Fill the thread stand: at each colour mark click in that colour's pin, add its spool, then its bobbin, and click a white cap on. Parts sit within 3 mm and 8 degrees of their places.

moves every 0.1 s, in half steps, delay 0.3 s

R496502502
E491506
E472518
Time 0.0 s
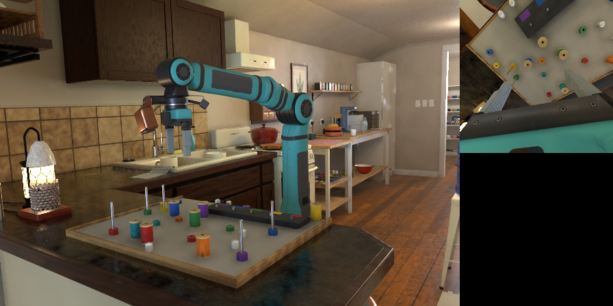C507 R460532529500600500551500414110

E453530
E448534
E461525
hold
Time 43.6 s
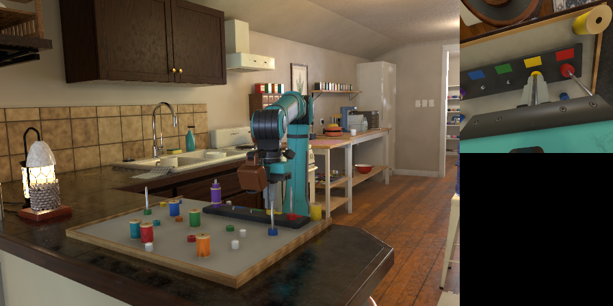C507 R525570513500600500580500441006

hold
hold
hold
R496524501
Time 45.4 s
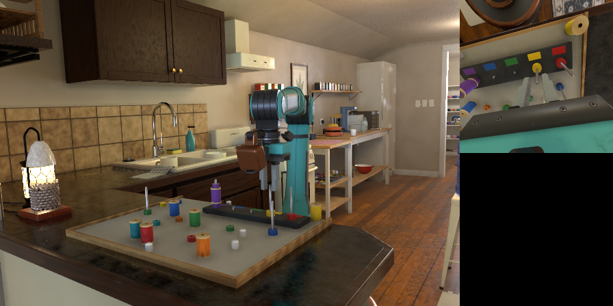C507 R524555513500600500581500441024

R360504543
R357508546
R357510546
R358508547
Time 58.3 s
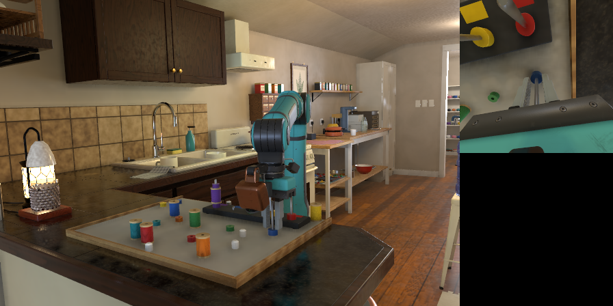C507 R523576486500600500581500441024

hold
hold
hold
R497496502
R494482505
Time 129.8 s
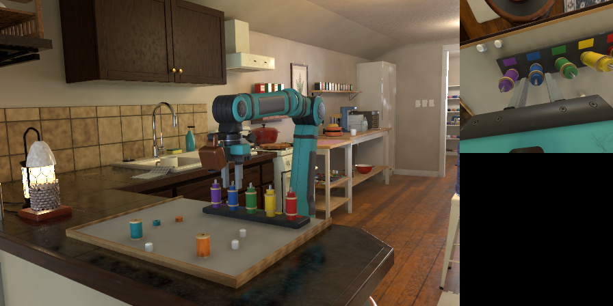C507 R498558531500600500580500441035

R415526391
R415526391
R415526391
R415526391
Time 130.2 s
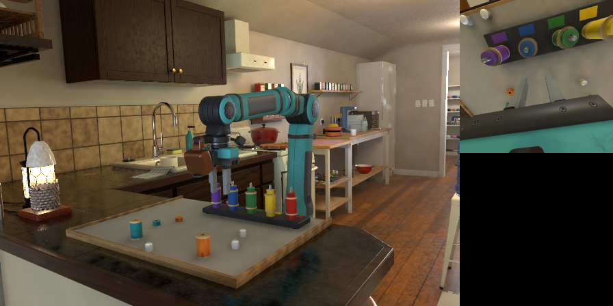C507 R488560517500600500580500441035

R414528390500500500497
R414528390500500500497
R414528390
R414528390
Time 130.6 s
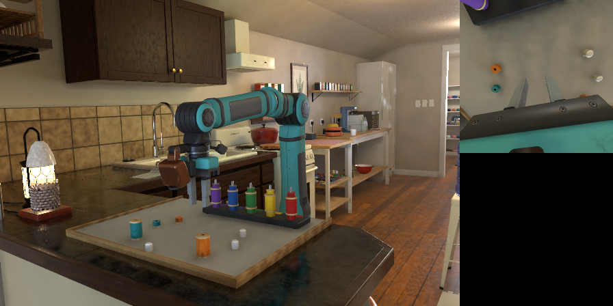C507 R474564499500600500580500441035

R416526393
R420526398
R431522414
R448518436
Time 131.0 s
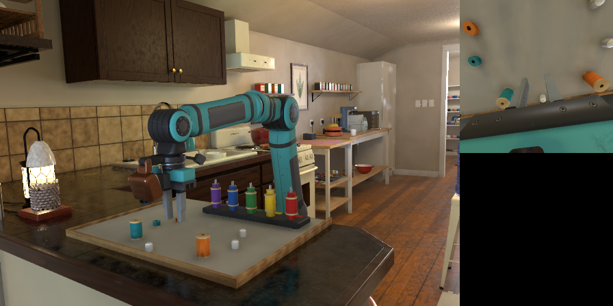C507 R462568483500600501580500441032

R467510462
R481506484
hold
hold
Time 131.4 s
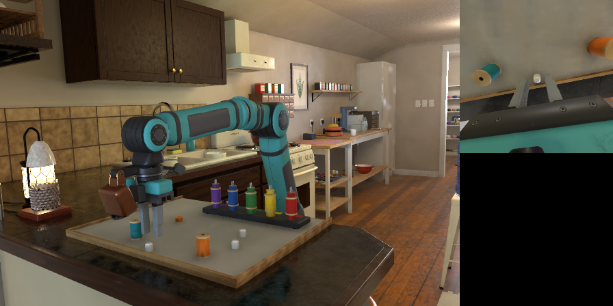C507 R450571467500600501580500441032

hold
hold
R497504500
R498506501
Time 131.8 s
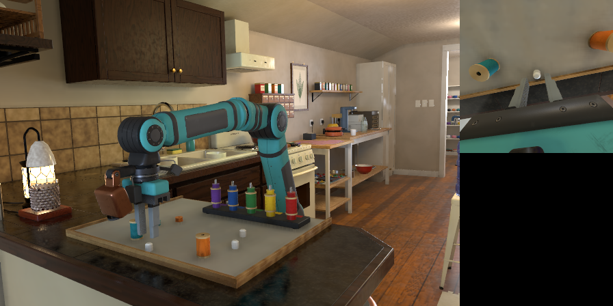C507 R449571465500600500580500441032

R498520501
R498536501
R497544500
R497542500
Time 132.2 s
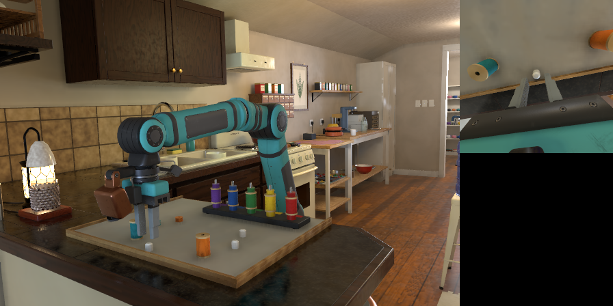C507 R449572465500600500580500441032

R496528501
R497516502
hold
hold
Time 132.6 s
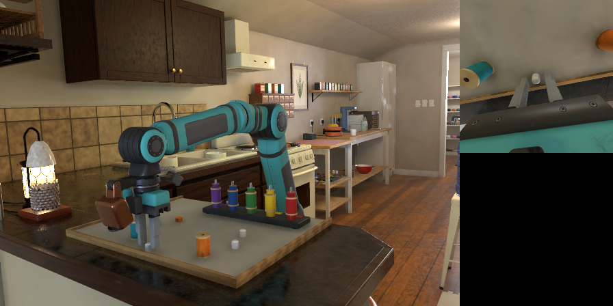C507 R449578465500600500580500441032

R497504500500500500468
hold
hold
R496504501
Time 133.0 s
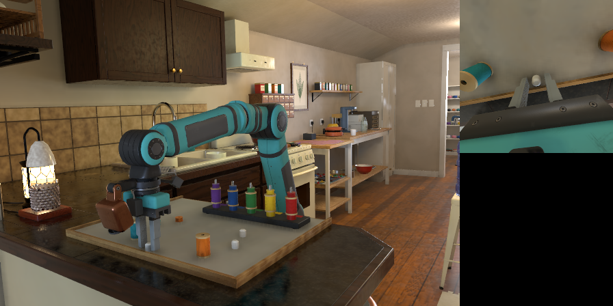C507 R449579465500600500580500441032

R496502501
R500486503
R509470506
R540454520
R573450535
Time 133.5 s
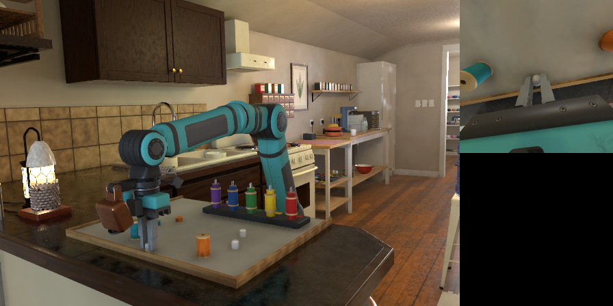C507 R449579465500600500580500441016

R603454548
R620458555
R626464556
R628468555
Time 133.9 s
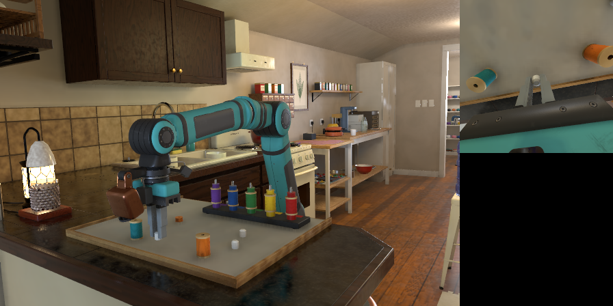C507 R456571468500600500580500441016

R628470555
R629470556
R629468557
R629466557
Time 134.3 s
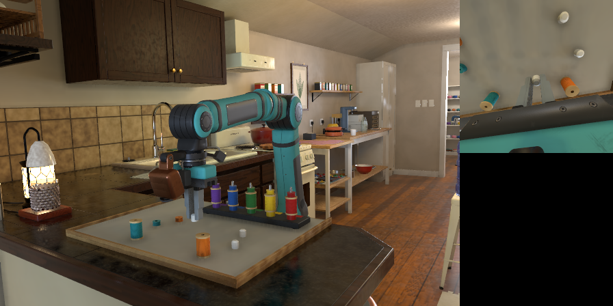C507 R475565476499600500580501441016

R629466556
R629468557
R629468557
R628466555
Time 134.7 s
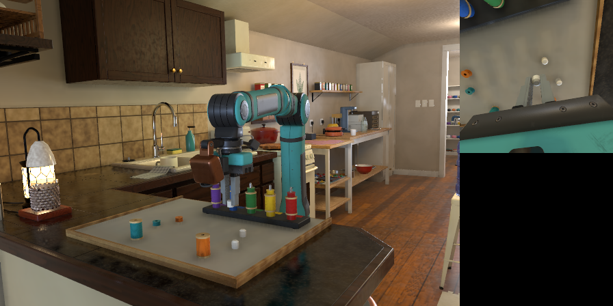C507 R500559487499600500580501441016

R622468554
R614470550
R589478539
R563486528
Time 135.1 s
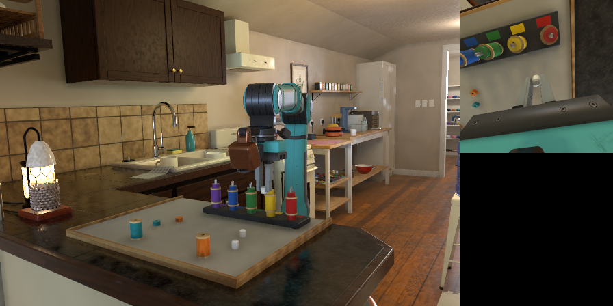C507 R522553496499600500580501441016

R532494513
hold
hold
hold
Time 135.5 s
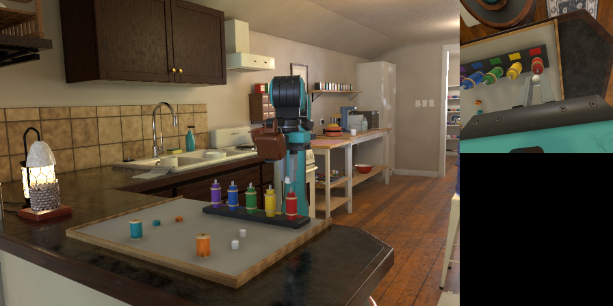C507 R537549503499600500580501441016

hold
hold
hold
hold
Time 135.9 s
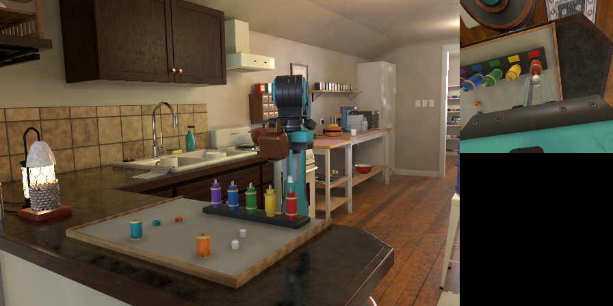C507 R538549503500600500580500441016

R494502499
hold
hold
hold
R494512502
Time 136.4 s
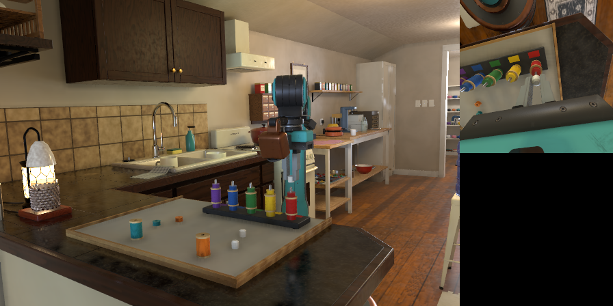C507 R538549503500600500580500441016

R494522502
R496530501
R496532501
R496532501
R496534501
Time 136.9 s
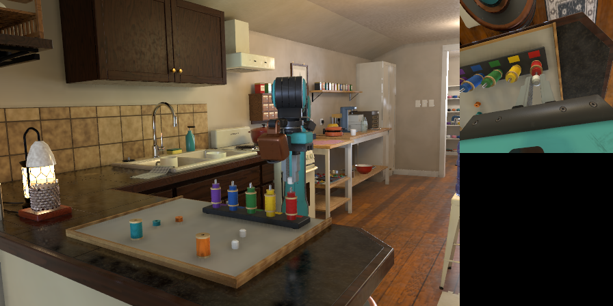C507 R538550503500600500580500441016

R496534501
R496532501
R496534501
R496532498502500499500
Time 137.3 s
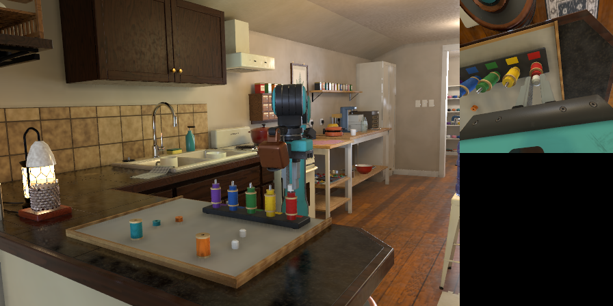C507 R538555503500600500580500441016

hold
hold
hold
R494510499
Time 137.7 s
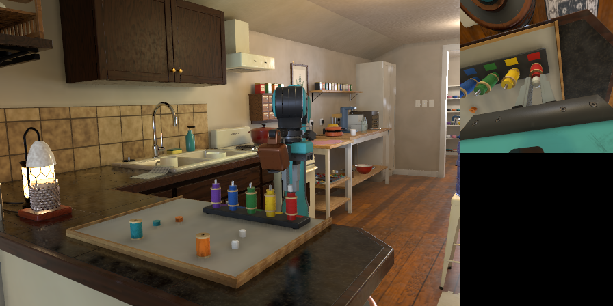C507 R538556503500600499580500440017

R494500499
R496498501
R496498501
hold
hold
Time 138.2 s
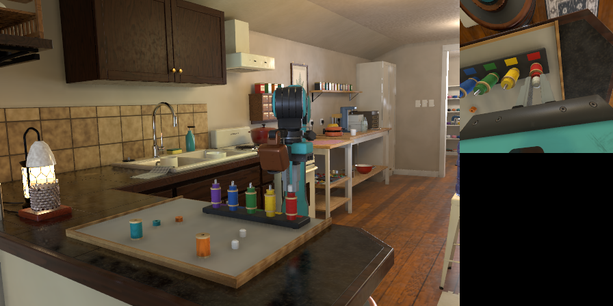C507 R538556503500600500580500441016

R496498501498500501514
R496498501500500500500
hold
hold
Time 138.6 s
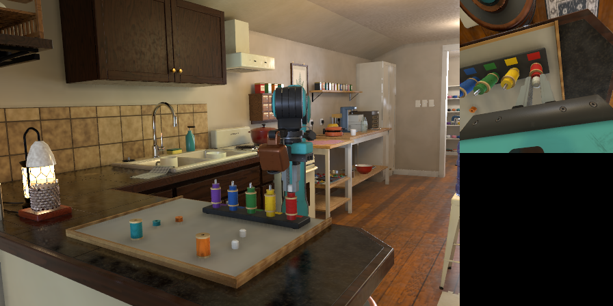C507 R538556503500600500580500441016

R496496501
R496482501
R488466494
R476456481
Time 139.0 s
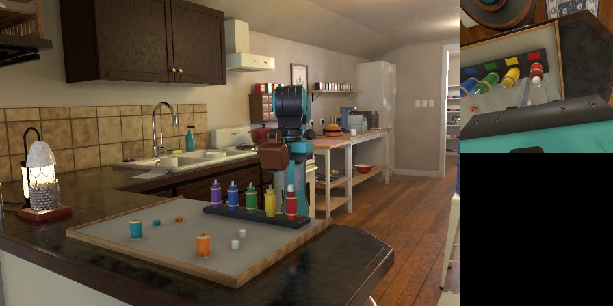C507 R538556503500600500580500441030

R456466460
R435494439
R419524423
R413548415
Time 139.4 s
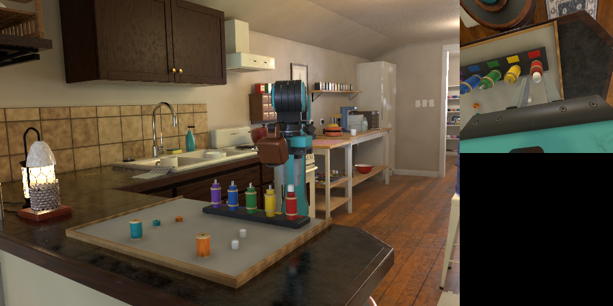C507 R537551503500600500580500441030

R411558417500500500503
R413562420
R415562421
R415564421
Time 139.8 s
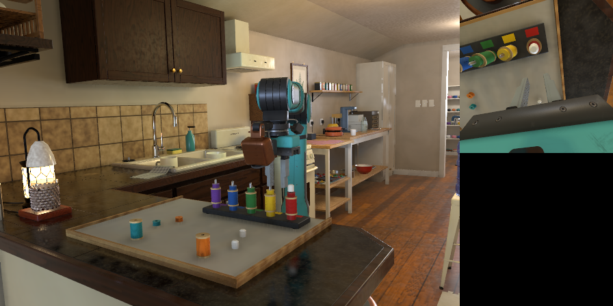C507 R526552491500600500580500441030

R415562421
R420558425
R432550438
R450536455
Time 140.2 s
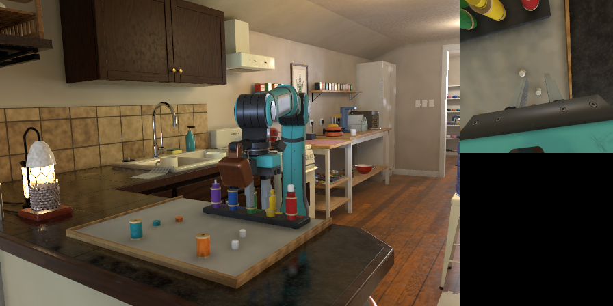C507 R514560479500600500580500441033

R467524475
hold
hold
hold
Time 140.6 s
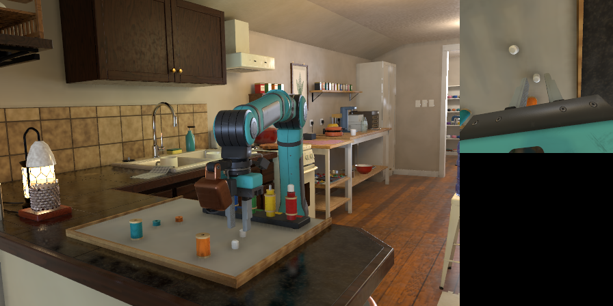C507 R501570466500600501580500441033

R496504498
hold
hold
hold
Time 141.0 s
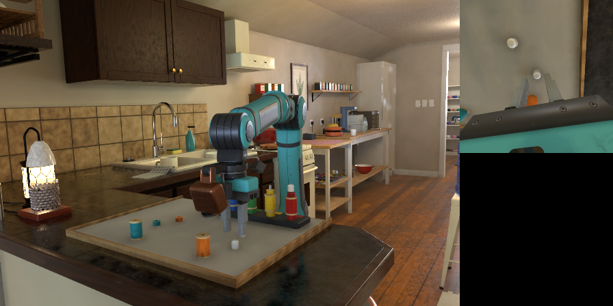C507 R499571465500600500580500441033

R497520502
R497536502
R497546500
R497542500
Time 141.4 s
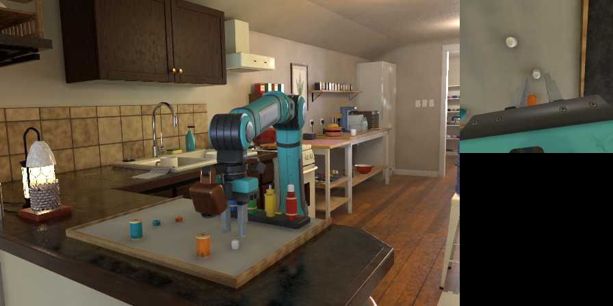C507 R499571464500600500580500441033

R497528500
hold
R497506502
hold
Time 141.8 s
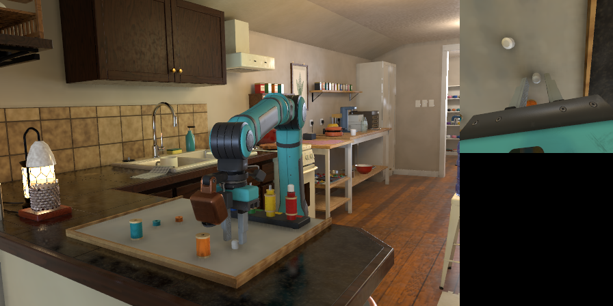C507 R499577464500600500580500441033

R496504501500500500467
hold
hold
hold
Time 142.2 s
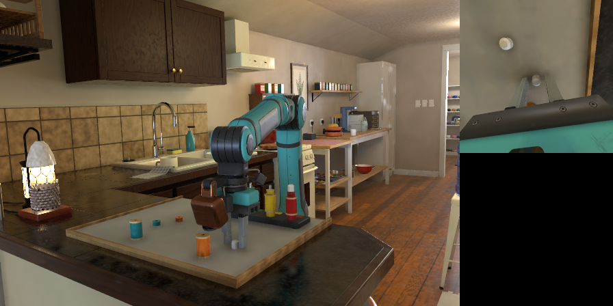C507 R499578465500600500580500441033

R498494504
R500480507
R511460529
R526446558
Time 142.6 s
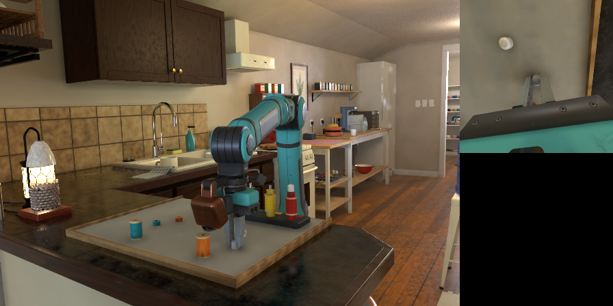C507 R499579464500600500580500441016

R543436588
R552430608
R556430613
R555432611
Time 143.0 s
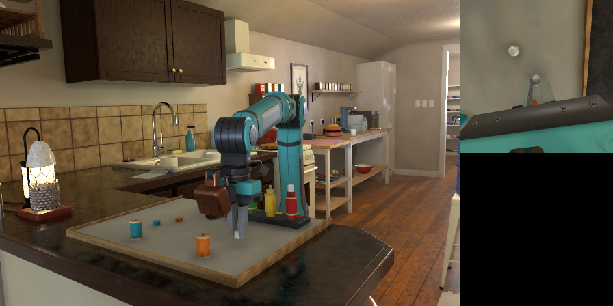C507 R502572470500600500580500441016

R554434610
R554436610
R554438610
R551442606
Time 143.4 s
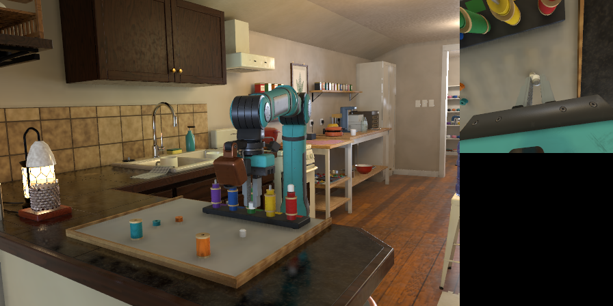C507 R512560488499600499580500441016

R544460590
R529484563
R515504537
hold
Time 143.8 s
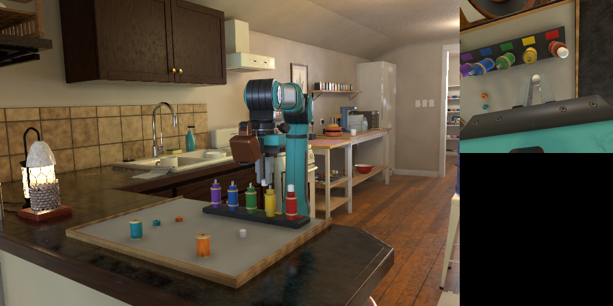C507 R521549506499600500580500441016

hold
hold
hold
hold
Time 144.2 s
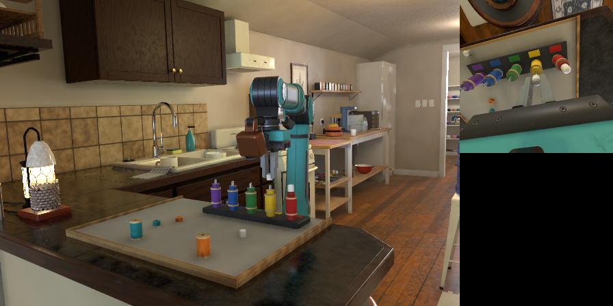C507 R524549513500600500580500441016

hold
R497512500
R497522500
R496530501
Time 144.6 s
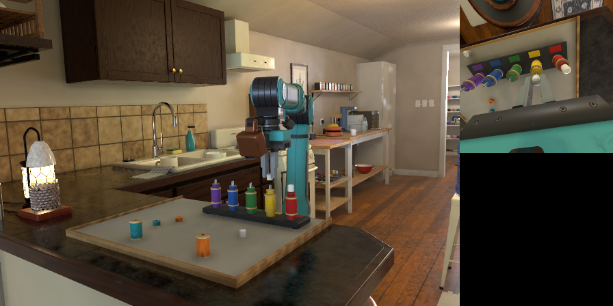C507 R525548513500600500580500441016

R496532501499500498500
R496534501
R496534501
R496534501
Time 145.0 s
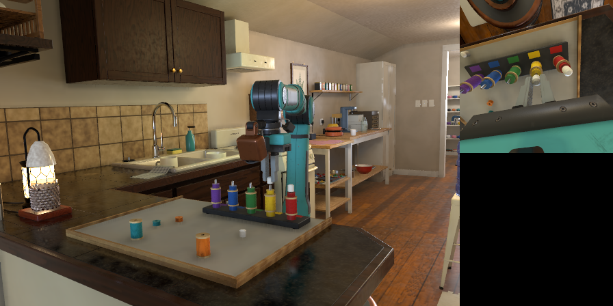C507 R525551513500600500580500441016

R496532501
R497532500
R496532498
hold
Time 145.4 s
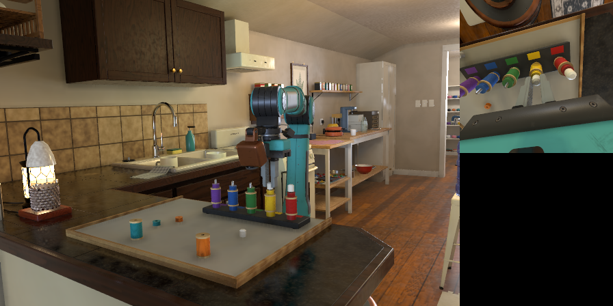C507 R525555513500600499580500441016

hold
hold
R496510501
R496500501
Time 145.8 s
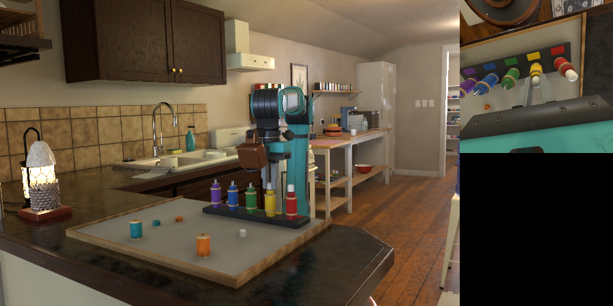C507 R525556513500600499580500441016

R496498501
hold
hold
hold
R497498502500500500514
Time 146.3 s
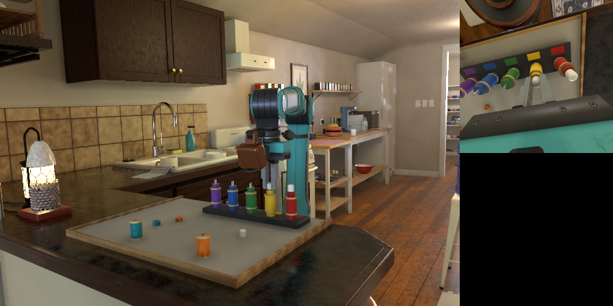C507 R525556513500600500580500441016

hold
R496500501
hold
R494494499
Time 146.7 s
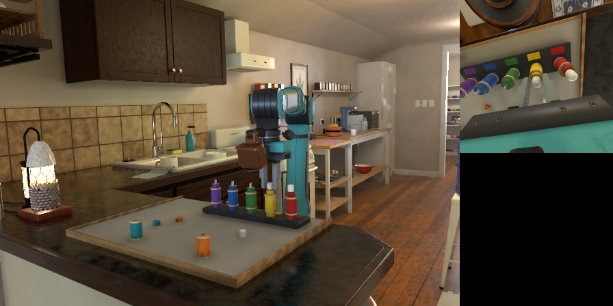C507 R525556513500600500580500441030

R496478498
R488464491
R477464475
R459486451
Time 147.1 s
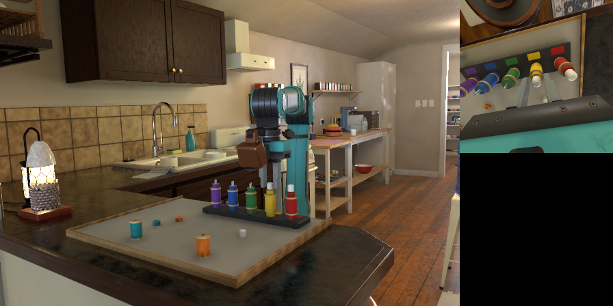C507 R525556513500600500580500441030

R444524427
R435558412500500500503
R432582408
R433586413
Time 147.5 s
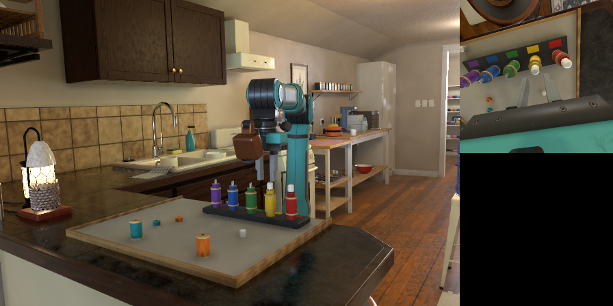C507 R521550508500600500580500441030

R436584420
R444572432
R458556449
R472536469
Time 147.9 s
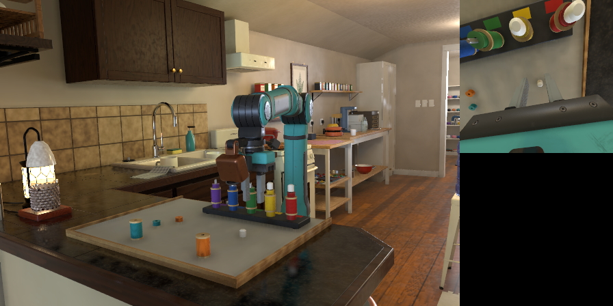C507 R511562493500600500580500441033

R485520486
hold
hold
hold
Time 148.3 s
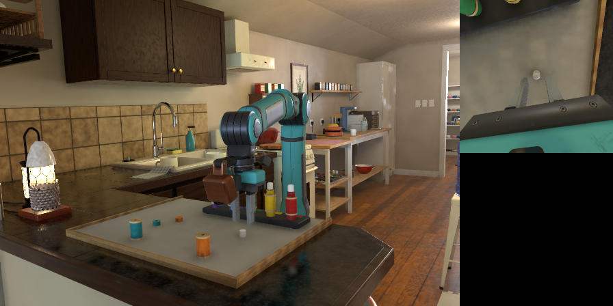C507 R505571485500600500580500441033

hold
hold
hold
R496520501
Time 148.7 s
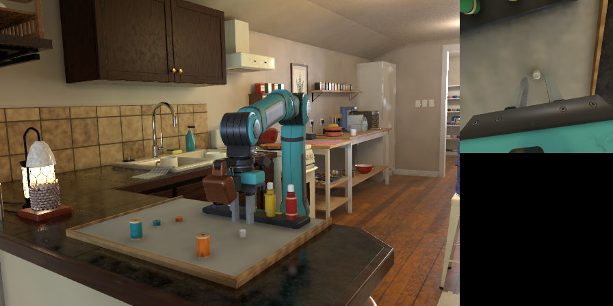C507 R504571485500600500580500441033

R496536501
R496546501
R494542499
R496528501
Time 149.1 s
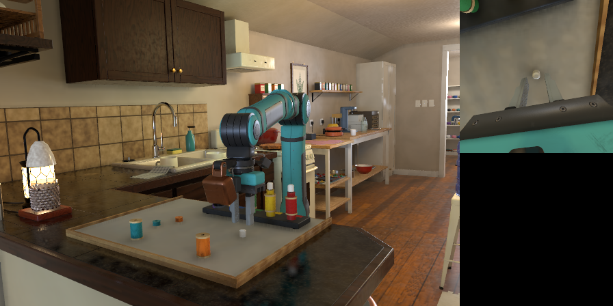C507 R504572484500600500580500441033

hold
hold
R497504500
R497504500502500499467
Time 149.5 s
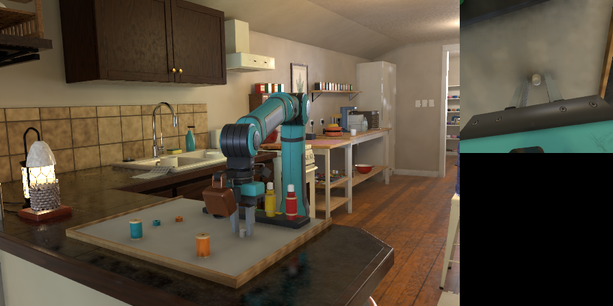C507 R504578484500600500580500441033

hold
hold
hold
R497494502
